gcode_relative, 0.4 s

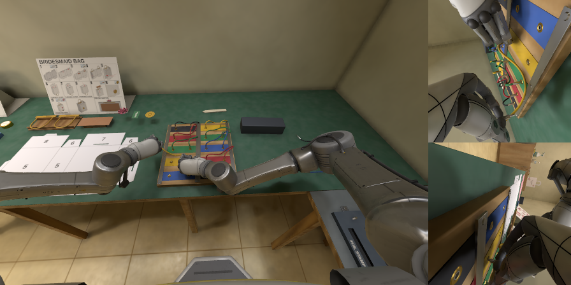R 558 91 42, 87 13 -48, -15 99 0, 0, tips 18 44 123, 19 58 124, 7 48 68, -11 47 60. L 602 248 102, 83 28 -49, -32 95 0, 0, tips 19 -45 122, 20 -61 123, 7 -48 68, -11 -47 60. Base. Head -2 49. Camera 133 -2 628, 66 -3 -75, -4 -100 0

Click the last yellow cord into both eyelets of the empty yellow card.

T1 G91 G1 X-0.2 Y-0.2 Z-7.6
